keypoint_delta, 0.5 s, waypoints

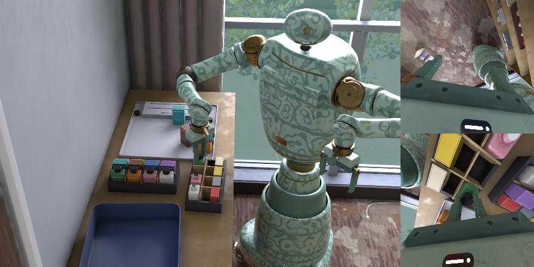R -3 1255 1662, 0 100 1, -80 0 -60, 26. L 457 1135 1361, 0 100 0, -65 0 76, 110. Base. Camera 1352, 0 57 82, 100 0 0

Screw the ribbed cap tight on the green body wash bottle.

R499501500500499456502499543 L500500500 B500500500
